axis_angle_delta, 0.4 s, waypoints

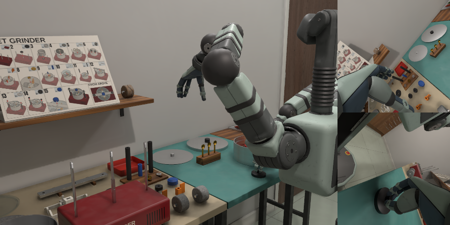R 332 -99 28, 22 14 -96, -25 96 8, 8, tips 12 28 104, 20 47 106, 5 49 105, -8 34 50. L 401 211 369, 0 0 -100, -100 0 0, 81, tips 13 10 103, 18 -89 104, 3 -89 105, -11 -90 102. Base. Camera -404 984 573, 75 -62 -23, -64 -77 -2

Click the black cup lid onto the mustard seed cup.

right position: 1.4 -0.9 7.1; gripper: 0.0; thumb: 0.1 0.7 -0.2; index: -0.1 -0.4 -0.2; middle: 0.0 -0.3 -0.1; ring: 0.0 0.1 -0.2
left position: 0.0 0.0 0.0
